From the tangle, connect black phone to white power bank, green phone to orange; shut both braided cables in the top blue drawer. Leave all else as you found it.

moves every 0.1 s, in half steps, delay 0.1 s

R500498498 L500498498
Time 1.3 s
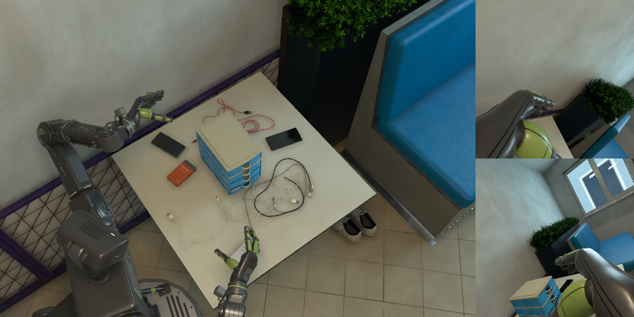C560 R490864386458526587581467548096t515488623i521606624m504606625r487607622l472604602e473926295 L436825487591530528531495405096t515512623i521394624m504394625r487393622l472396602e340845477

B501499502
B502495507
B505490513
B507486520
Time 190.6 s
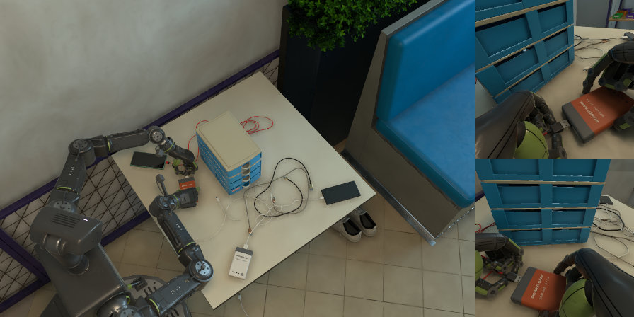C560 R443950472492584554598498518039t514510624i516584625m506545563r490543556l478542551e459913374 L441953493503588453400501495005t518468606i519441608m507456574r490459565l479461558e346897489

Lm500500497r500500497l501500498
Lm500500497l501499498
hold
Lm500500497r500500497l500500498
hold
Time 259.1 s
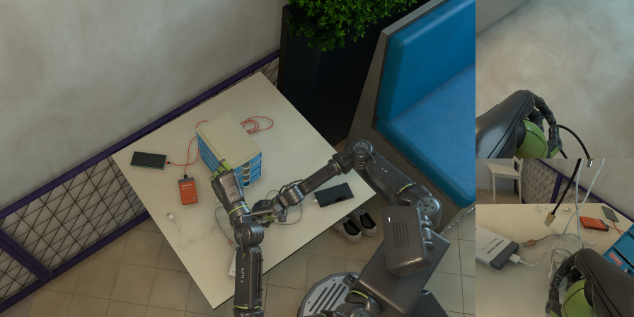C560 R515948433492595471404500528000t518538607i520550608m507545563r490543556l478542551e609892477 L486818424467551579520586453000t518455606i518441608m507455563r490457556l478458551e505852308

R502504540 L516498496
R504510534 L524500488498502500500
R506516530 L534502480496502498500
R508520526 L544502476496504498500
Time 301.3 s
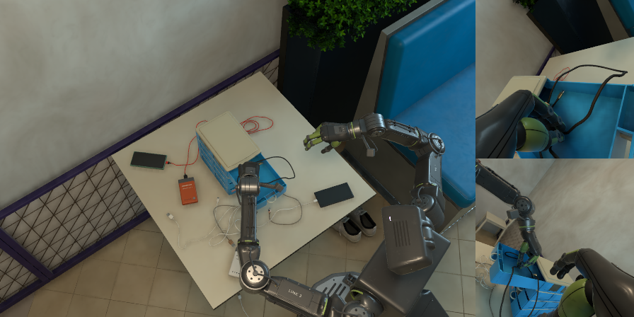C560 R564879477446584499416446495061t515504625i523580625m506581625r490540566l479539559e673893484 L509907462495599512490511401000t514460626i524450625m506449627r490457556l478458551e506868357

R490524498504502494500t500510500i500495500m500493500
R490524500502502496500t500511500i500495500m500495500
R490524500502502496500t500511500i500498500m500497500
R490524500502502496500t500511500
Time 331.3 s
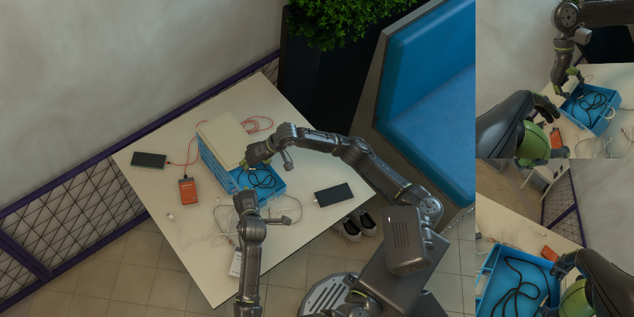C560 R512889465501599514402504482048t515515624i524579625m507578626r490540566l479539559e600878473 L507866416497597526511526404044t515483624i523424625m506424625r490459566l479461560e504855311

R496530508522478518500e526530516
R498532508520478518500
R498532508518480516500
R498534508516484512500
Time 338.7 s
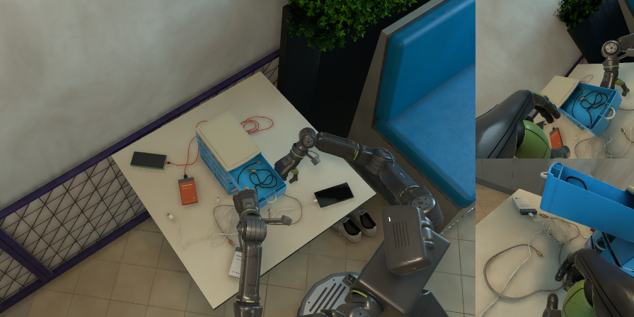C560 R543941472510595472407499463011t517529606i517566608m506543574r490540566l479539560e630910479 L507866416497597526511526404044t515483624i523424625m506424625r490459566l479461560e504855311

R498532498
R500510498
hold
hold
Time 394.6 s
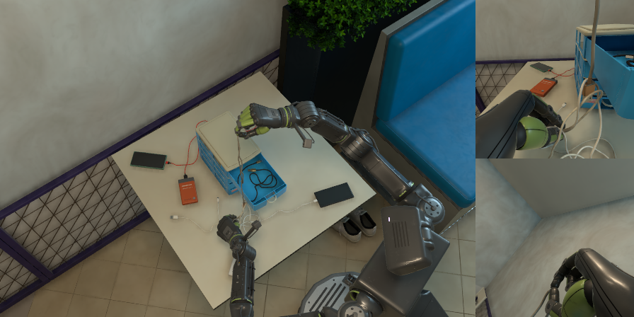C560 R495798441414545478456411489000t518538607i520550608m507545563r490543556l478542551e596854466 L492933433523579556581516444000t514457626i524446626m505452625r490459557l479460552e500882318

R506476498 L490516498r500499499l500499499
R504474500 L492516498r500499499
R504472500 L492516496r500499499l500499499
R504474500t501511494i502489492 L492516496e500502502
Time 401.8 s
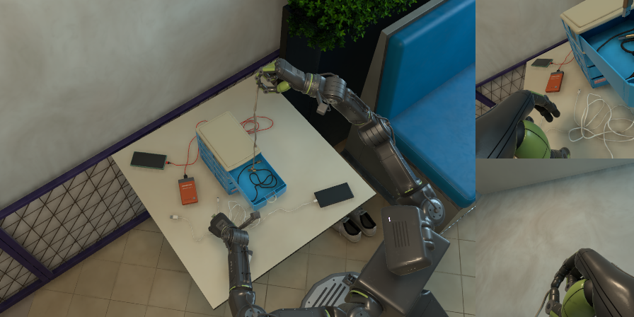C560 R510776470409541501461413531000t518538607i519550608m507545563r490543556l478542551e608840469 L486918419513598517568503427049t515485624i524422625m506421625r490459566l478461560e503853319

hold
hold
hold
hold
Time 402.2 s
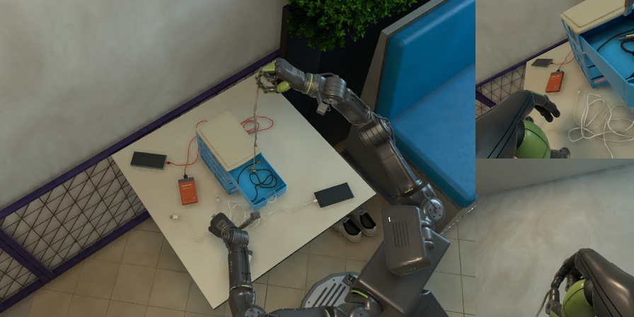C560 R510776470409541501461413531000t518538607i519550608m507545563r490543556l478542551e608840469 L486918419513598517568503427049t515485624i524422625m506421625r490459566l478461560e503853319

hold
hold
hold
hold
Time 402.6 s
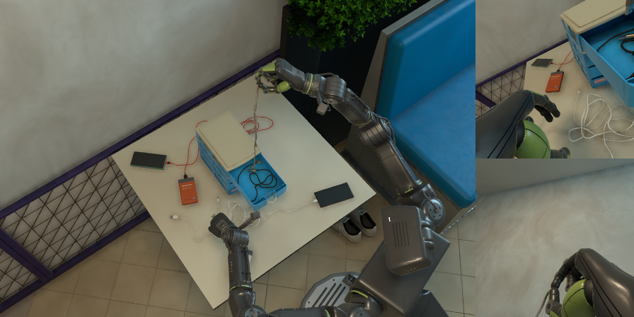C560 R510776470409541501461413531000t518538607i519550608m507545563r490543556l478542551e608840469 L486918419513598517568503427049t515485624i524422625m506421625r490459566l478461560e503853319

hold
hold
hold
hold
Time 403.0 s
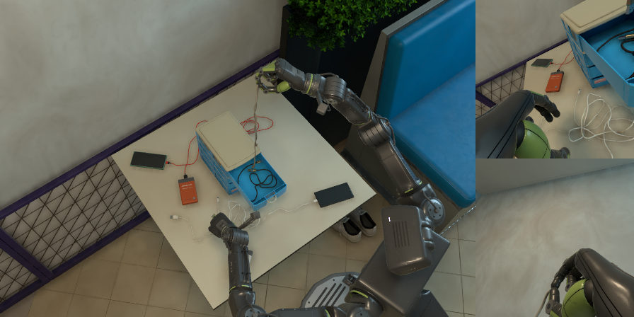C560 R510776470409541501461413531000t518538607i519550608m507545563r490543556l478542551e608840469 L486918419513598517568503427049t515485624i524422625m506421625r490459566l478461560e503853319

L510472484508508508500t500495500i500505500m500505500
L516446470518518516500e512492432
Re504498500 L518432462522520518500i500505500
L520434462522520518500t500496500i500505500m500504500
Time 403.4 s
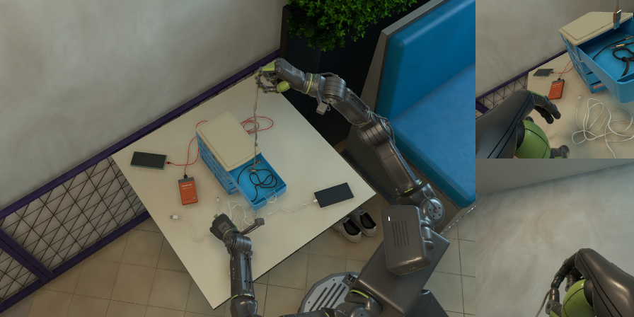C560 R510777470409541501461413531000t518538607i519550608m507545563r490543556l478542551e608840469 L487911416507597524561515422041t515481624i524426625m506425625r490459566l478461560e504852312

L518436464522522518500m500504500
L518438464520522518500t501500500i500501500m500500501
L520438464520520518500t500495500i500502500m500502500r500500499l500500499
L522438464520520516500t500498500i500501500m500501500r500500501l501500500
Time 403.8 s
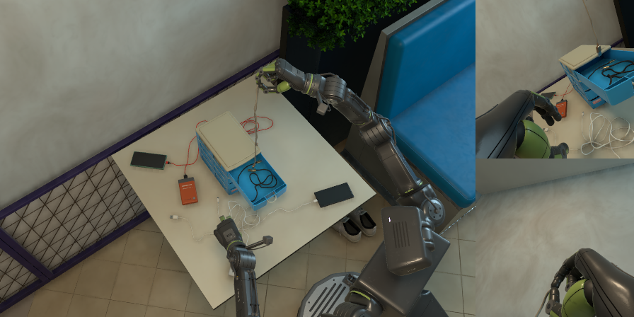C560 R510776470409541501461413531000t518538607i519550608m507545563r490543556l478542551e609839469 L490897408499592539545535418035t515479624i524429625m506428625r490459566l478461560e508854296

L524438462520520516500t500496499i500503499m500503499r500501500
L526438462522520518500t500501500i500499500m500501500r500500501
L526440462522522518500t500501500i500499500
L526438464520522518500
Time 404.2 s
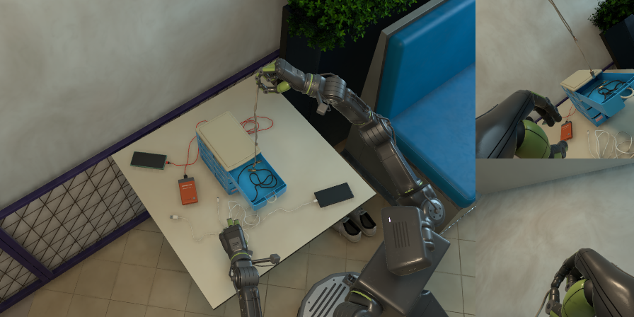C560 R510776470409541501461413531000t518538607i519550608m507545563r490543556l478542551e609839469 L494885402495585552530551419030t515475624i524431625m506430625r490460566l479461560e514861282

L526440464520520518500
L526444466520520516500
L516464478512512510500
L508486494504504504500
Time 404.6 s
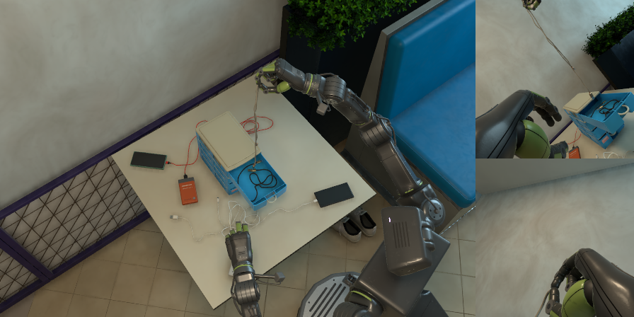C560 R510776470409541501461413531000t518538607i519550608m507545563r490543556l478542551e609839469 L500871393493574566509567426032t515477624i524430625m506430625r490460566l479461560e520868273

hold
hold
hold
hold
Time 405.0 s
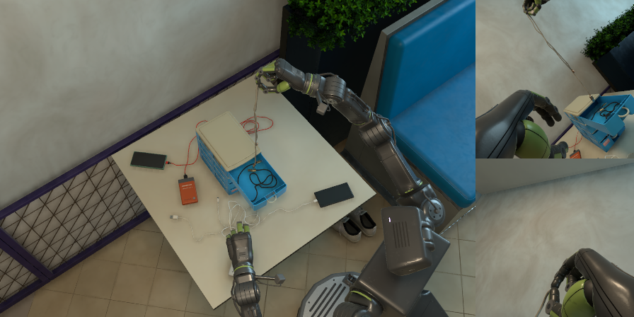C560 R510777470409541501461413531000t518538607i519550608m507545563r490543556l478542551e609839469 L500871393493574567508567426032t515477624i524430625m506430625r490460566l479461560e521869272

hold
R506502494
R508508488
R512518480502500502500
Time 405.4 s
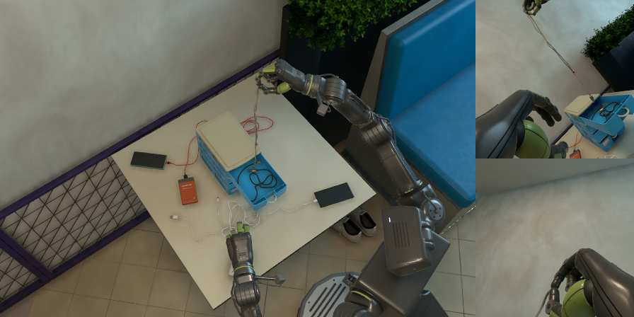C560 R510777469409541501461413531000t518538607i519550608m507545563r490543556l478542551e609839469 L500871393493574567508567426032t515477624i524430625m506430625r490460566l479461560e521869272

R514524472504498502500
R516532464506498500500
R516536458506496500500
R516540458506496500500
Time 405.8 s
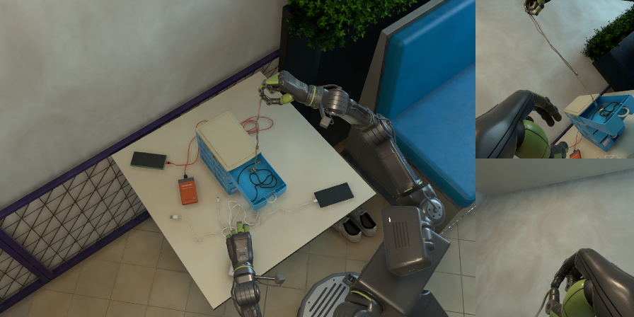C560 R512782464409540501462412528000t518538607i519550608m507545563r490543556l478542551e611844473 L500871393493574567508567426032t515477624i524430625m506430625r490460566l479461560e521869272

R514540462508496500500t501511494i502489492
R506542476510496500500t502513492i503488490e512524516
R498548496510496498500t502512493i503488491
R488554518510494498500t501509495i502491493m500501499
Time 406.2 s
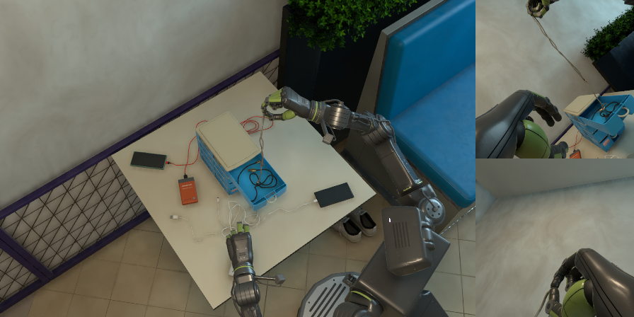C560 R514792456408540501461410522000t518538607i520550608m507545563r490543556l478542551e613851477 L500871393493574567508567426032t515477624i524430625m506430625r490460566l479461560e521869272

R482558534510494500500
R480560546512494500500
R482558550512494500500
R488558550512494500500
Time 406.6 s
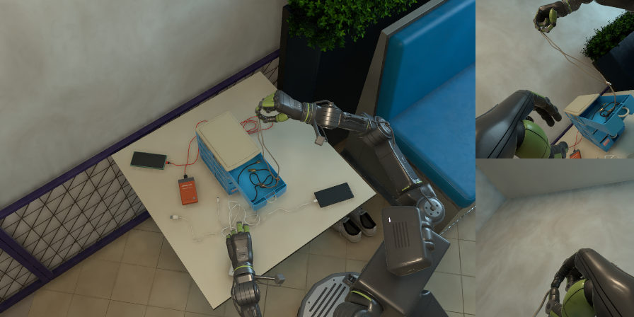C560 R509806464409541501459409511000t518538607i519550608m507546562r490543556l478542551e615859480 L500871393493574567508567426032t515477624i524430625m506430625r490460566l479461560e521869272

R494558544512496500500
R502560526512494498500
R508562506512494494500
R518562486512496492500e534522514
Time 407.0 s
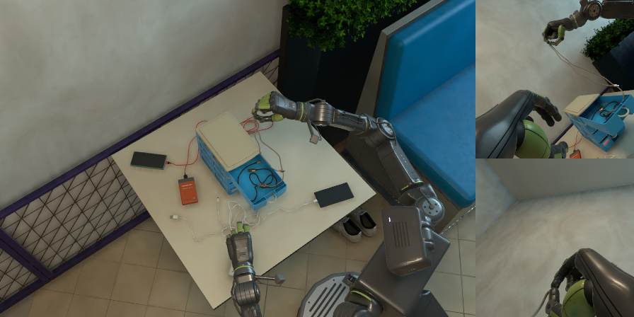C560 R508819471409542501458409502000t518538607i519550608m507546562r490543556l478542551e620866484 L500871393493574567508567426032t515477624i524430625m506430625r490460566l479461560e521869272

R530560472508496492500
R546552466504498494500t501510494i502490492m500500501
R556548466500500494500t502512493i503488491
R562544466498500494500t502514492i503487490
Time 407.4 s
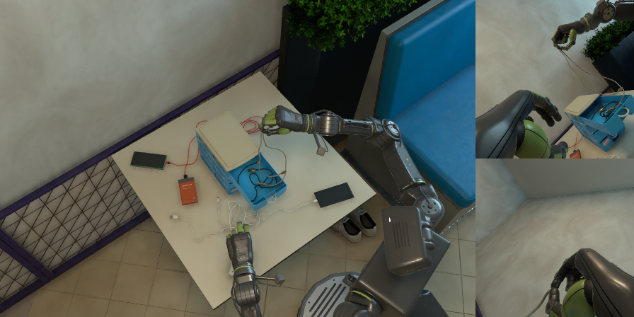C560 R513831466411546501454411496000t518538607i519550608m507546562r490543556l478542551e627873487 L500871393493574567508567426032t515477624i524430625m506430625r490460566l479461560e521869272

R564544466496500492500t502516490i503485488
R556546462494502492500t502517489i504484487
R542544460494504494500t502519487i504482485
R522528474496502496500
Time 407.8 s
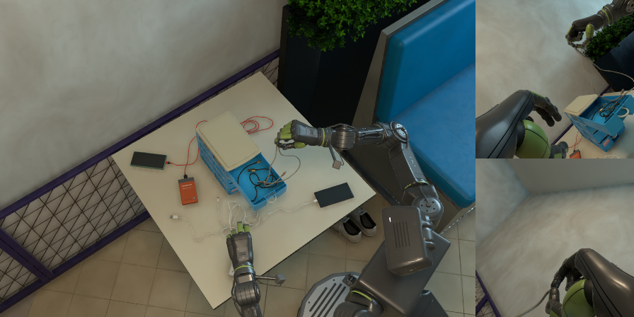C560 R526841459413550501450413499000t518538607i519550608m507546563r490543556l478542551e636880488 L500871393493574567508567426032t515477624i524430625m506430625r490460566l479461560e521869272

hold
Rt502517489i504484487
Rt502513493i503488491m500500499
Rt501509495i502491493
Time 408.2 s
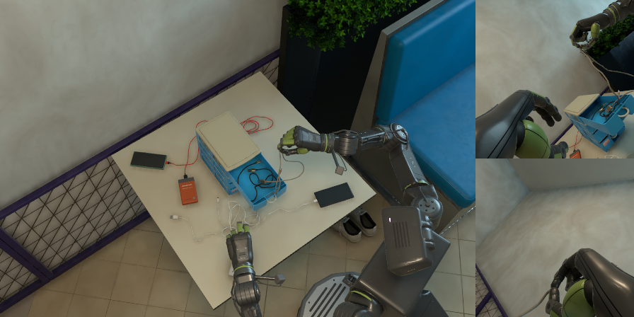C560 R528845455414552501448414501000t518538607i519550608m507546563r490543556l478542551e638882488 L500871393493574567508567426032t515477624i524430625m506430625r490460566l479461560e521868272

hold
R502498500
R500500500
hold
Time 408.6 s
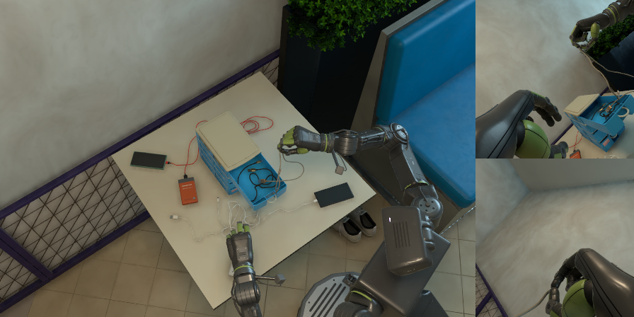C560 R528845455414552501448414501000t518538607i519550609m507546562r490543556l478542551e638882488 L500871393493574567508567426032t515477624i524430625m506430625r490460566l479461560e521868272

R502498498
Rm500500501
hold
hold
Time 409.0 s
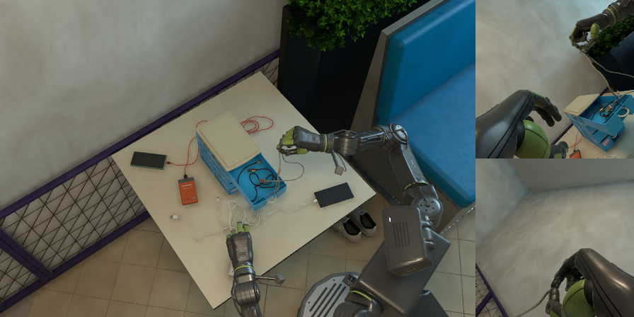C560 R528845455414552501448414501000t518538607i519550609m507546562r490543556l478542551e637882488 L500871393493574567508567426032t515477624i524430625m506430625r490460566l479461560e521868272

hold
hold
hold
hold
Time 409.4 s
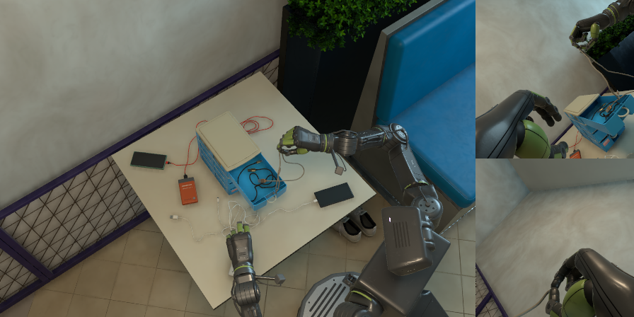C560 R528845455414552501448414501000t518538607i519550609m507546563r490543556l478542551e637882488 L500871393493574567508567426032t515477624i524430625m506430625r490460566l479461560e521868272

hold
R500498500
R490500498498502500500
R472500496494504502500
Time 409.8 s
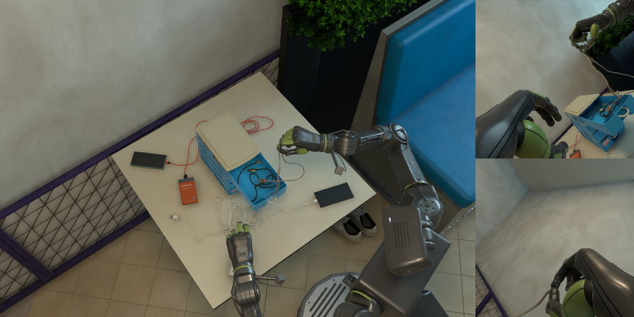C560 R528845455414552501448414501000t518538607i519550609m507546563r490543556l478542551e637882488 L500871393493574567508567426032t515477624i524430625m506430625r490460566l479461560e521868272

R446502492490506502500e440506486
R426504488488508502500
R414504484486508504500t501510494i502490492
R410506484484508504500t502512493i503488491
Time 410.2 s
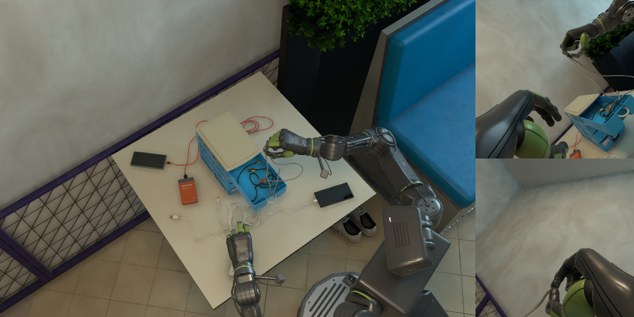C560 R515846453414551501450414510000t518538607i519550609m507546563r490543556l478542551e625884486 L500871393493574567508567426032t515477624i524430625m506430625r490460566l479461560e521868272

R408504484484510504500t502514492i503486490
R408502486484510504500t502516490i503485488
R408504486484510502500t502518489i504484487
R410504486484510502500t502519487i504482485e422500440
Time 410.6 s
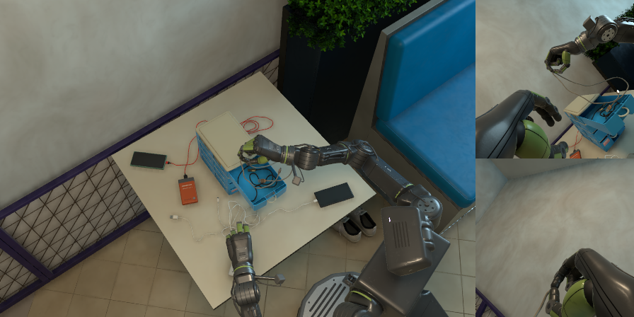C560 R494847450413549501452415523000t518538607i519550609m507546563r490543556l478542551e606888476 L500871393493574567508567426032t515477624i524430625m506430625r490460566l479461560e521868272

R412504486484510504500e430498438
R422508490486508504500t503519487e438498440
R450516502488506500500e464504460
R480522514492506498500e488508484
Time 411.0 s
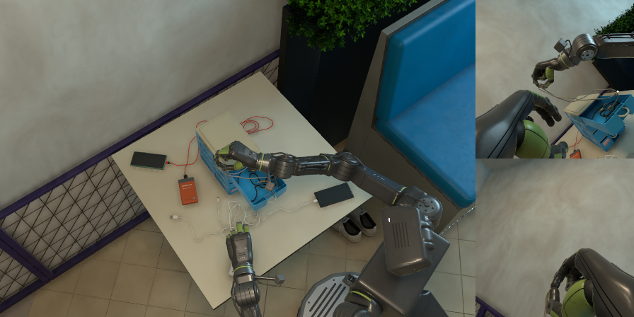C560 R477849447412548501455418534000t518539607i519550609m507546563r490543556l478542551e591887463 L500871393493574567508567426032t515477624i524430625m506430625r490460566l479461560e521869272

R498514516t503518488i504483486
Rt502513492i503487490m500500499
Rt501510495i502490493
hold
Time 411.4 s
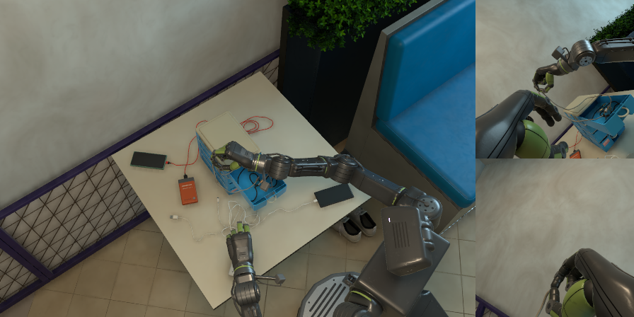C560 R474852449413549501455419538000t518538607i519550609m507546562r490543556l478542551e589888461 L500871393493574567508567426032t515477624i524430625m506430625r490460566l479461560e521869272

Rt501510494
hold
hold
Rm500500501
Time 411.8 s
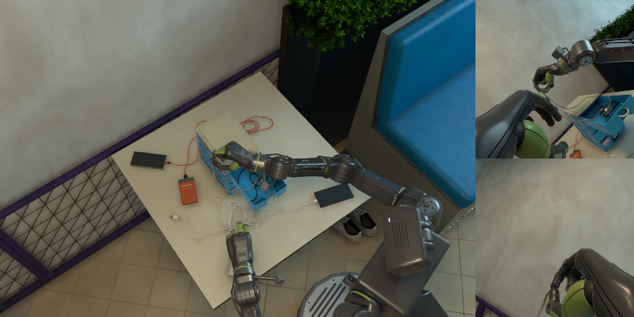C560 R474852449413549501455419538000t517538607i519550609m507546562r490543556l478542551e589888461 L500871393493574567508567426032t515477624i524430625m506430625r490460566l479461560e521869272

hold
hold
hold
R518498496498502500500
